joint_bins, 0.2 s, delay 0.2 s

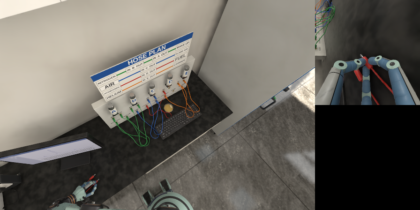R joints -54 67 61 -40 86 -30, 384 350 13, 18 -72 -67, -16 65 -74, 11, tips 0 -13 144, 13 3 143, -13 3 143. Torso joints 268. Base. Camera 164 -47 1216, 39 -26 -89, -53 -85 1

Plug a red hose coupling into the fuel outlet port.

128 123 131 128 130 127 0 128 128 128 128 128 128 128 128 128 128 128 128 128
